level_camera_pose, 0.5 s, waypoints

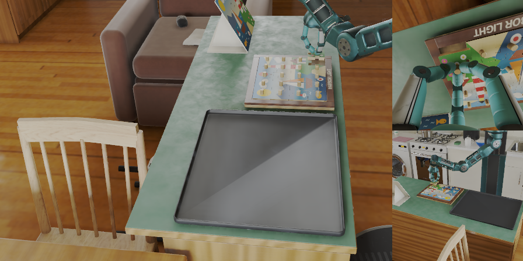R 358 807 1604, 0 100 -1, -82 0 -57, 7, tips 0 -12 151, 11 6 151, -10 6 151. Base. Camera 879, -4 57 82, 100 7 0
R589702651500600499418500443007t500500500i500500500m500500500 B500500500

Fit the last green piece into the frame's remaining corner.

R591705652500600500417500444000t500507497i492493495m509495496
